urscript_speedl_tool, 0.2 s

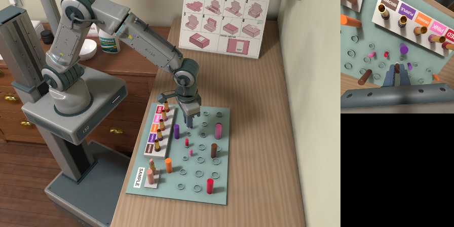R 12 812 729, 0 100 0, -35 0 94, 11. Camera 912, -5 72 69, 100 6 0

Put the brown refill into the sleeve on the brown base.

speedl(in_tool([0.088, -0.020, -0.080, 0.01, -0.01, 1.35]), a=5)
rq_move(233)
